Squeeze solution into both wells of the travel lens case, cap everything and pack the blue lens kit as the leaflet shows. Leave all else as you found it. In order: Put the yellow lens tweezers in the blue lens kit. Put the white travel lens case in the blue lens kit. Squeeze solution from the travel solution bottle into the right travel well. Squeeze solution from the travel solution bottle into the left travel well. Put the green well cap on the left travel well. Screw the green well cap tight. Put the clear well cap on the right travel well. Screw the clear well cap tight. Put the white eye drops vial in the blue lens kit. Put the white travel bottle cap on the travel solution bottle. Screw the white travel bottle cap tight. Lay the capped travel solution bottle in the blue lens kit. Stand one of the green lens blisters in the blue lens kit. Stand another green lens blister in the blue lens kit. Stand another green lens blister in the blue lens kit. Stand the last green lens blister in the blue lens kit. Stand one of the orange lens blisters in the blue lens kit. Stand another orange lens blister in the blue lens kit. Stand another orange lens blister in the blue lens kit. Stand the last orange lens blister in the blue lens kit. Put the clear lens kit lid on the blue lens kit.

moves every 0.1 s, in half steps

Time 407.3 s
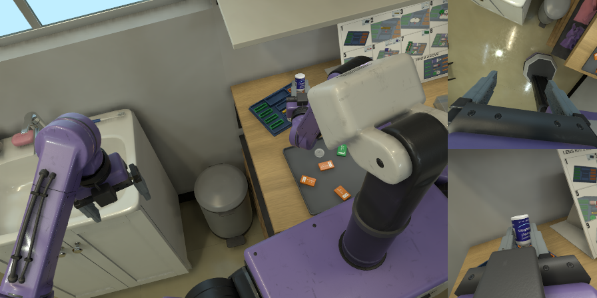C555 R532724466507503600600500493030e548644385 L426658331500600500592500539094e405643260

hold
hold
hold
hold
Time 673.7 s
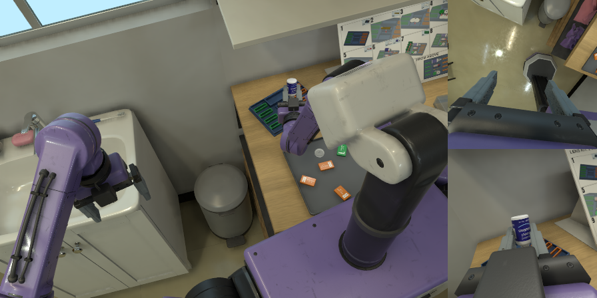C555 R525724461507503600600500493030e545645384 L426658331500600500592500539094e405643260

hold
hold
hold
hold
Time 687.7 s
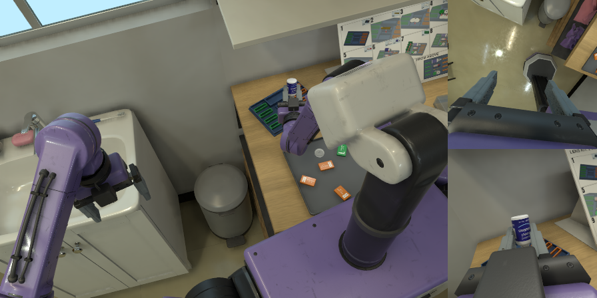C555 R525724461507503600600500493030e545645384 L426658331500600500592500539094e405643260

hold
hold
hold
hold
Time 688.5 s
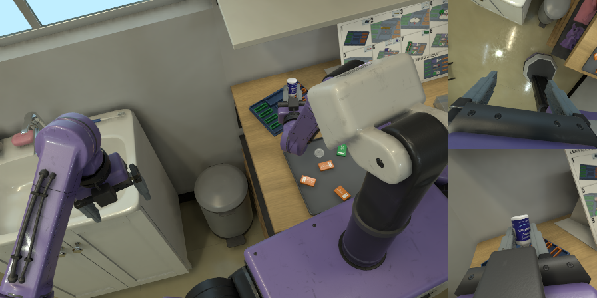C555 R525724461507503600600500493030e545645384 L426658331500600500592500539094e405643260

hold
hold
hold
hold
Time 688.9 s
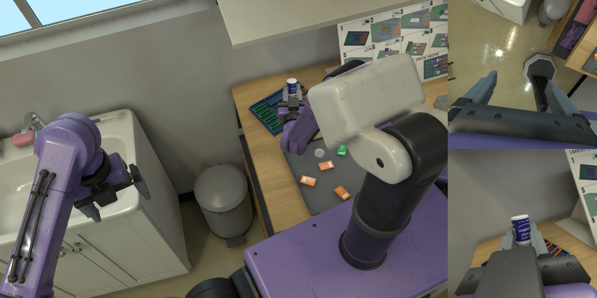C555 R525724461507503600600500493030e545645384 L426658331500600500592500539094e405643260

hold
hold
hold
hold
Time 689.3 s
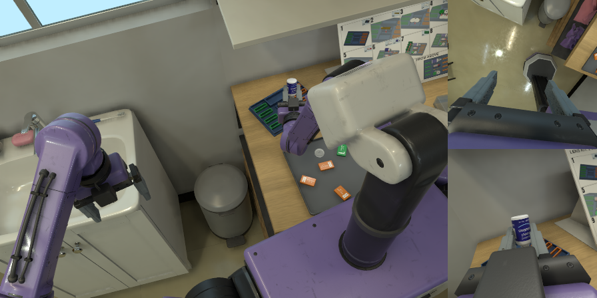C555 R525724461507503600600500493030e545645384 L426658331500600500592500539094e405643260

hold
hold
hold
hold
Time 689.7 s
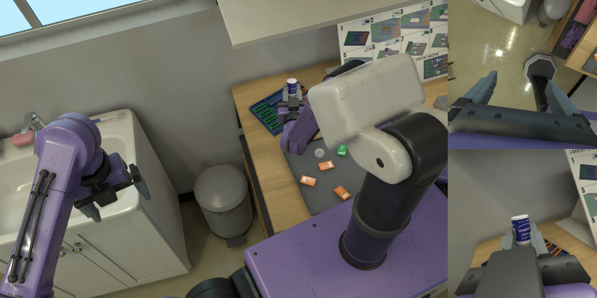C555 R525724461507503600600500493030e545645384 L426658331500600500592500539094e405643260

hold
hold
hold
hold
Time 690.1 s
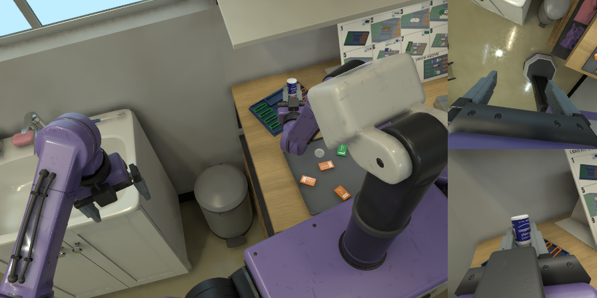C555 R525724461507503600600500493030e545645384 L426658331500600500592500539094e405643260

hold
hold
hold
hold
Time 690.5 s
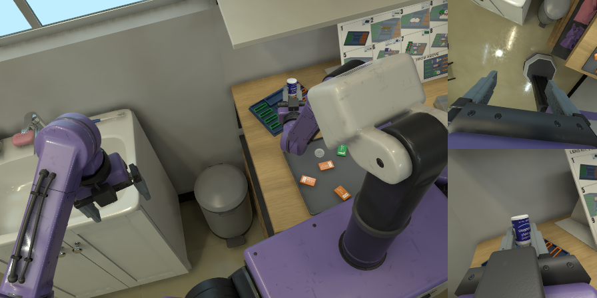C555 R525724461507503600600500493030e545645384 L426658331500600500592500539094e405643260

hold
hold
hold
hold
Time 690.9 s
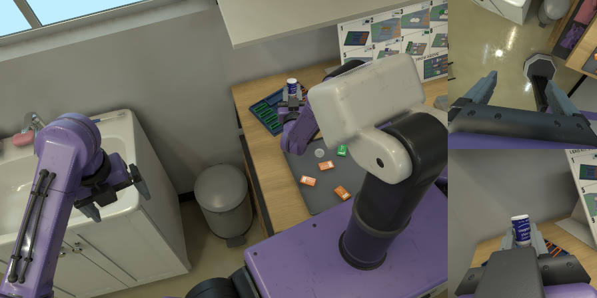C555 R525724461507503600600500493030e545645384 L426658331500600500592500539094e405643260

hold
hold
hold
hold
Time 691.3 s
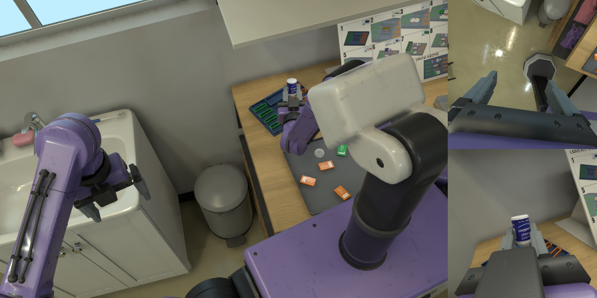C555 R525724461507503600600500493030e545645384 L426658331500600500592500539094e405643260

hold
hold
hold
hold
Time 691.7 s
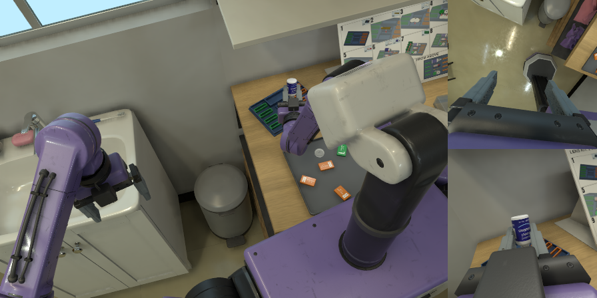C555 R525724461507503600600500493030e545645384 L426658331500600500592500539094e405643260

hold
hold
hold
hold
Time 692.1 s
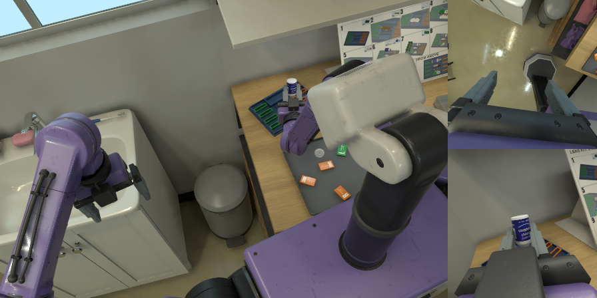C555 R525724461507503600600500493030e545645384 L426658331500600500592500539094e405643260

hold
hold
hold
hold
